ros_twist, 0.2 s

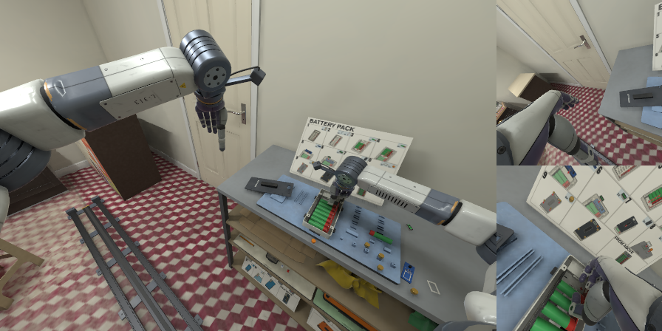R 519 -463 36, -12 13 -98, 67 -73 -17, 10, tips 18 29 109, 18 64 108, 6 44 74, -10 40 66, -22 39 59. L 590 -40 341, 0 0 -100, -100 0 0, 96, tips 15 12 123, 21 -106 124, 4 -106 125, -13 -107 122, -28 -104 102. Base. Camera 136 -20 558, 79 -18 -58, -23 -97 0

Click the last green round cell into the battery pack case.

right_twist: {linear: {x: -0.042, y: -0.017, z: 0.050}, angular: {x: -0.04, y: -0.02, z: 0.75}}
right_gripper: {position: 0.010}
right_thumb: {thumb_x: -0.004, thumb_y: 0.003, thumb_z: -0.014}
right_index: {index_x: 0.000, index_y: 0.000, index_z: 0.000}
right_middle: {middle_x: 0.000, middle_y: 0.000, middle_z: 0.000}
right_ring: {ring_x: 0.000, ring_y: 0.000, ring_z: 0.000}
right_little: {little_x: 0.000, little_y: 0.000, little_z: 0.000}
left_twist: {linear: {x: 0.000, y: 0.000, z: 0.000}, angular: {x: 0.00, y: 0.00, z: 0.00}}
left_gripper: {position: 0.096}
left_thumb: {thumb_x: 0.000, thumb_y: 0.000, thumb_z: 0.000}
left_index: {index_x: 0.000, index_y: 0.000, index_z: 0.000}
left_middle: {middle_x: 0.000, middle_y: 0.000, middle_z: 0.000}
left_ring: {ring_x: 0.000, ring_y: 0.000, ring_z: 0.000}
left_little: {little_x: 0.000, little_y: 0.000, little_z: 0.000}
cmd_vel: {linear: {x: 0.000, y: 0.000}, angular: {z: 0.00}}
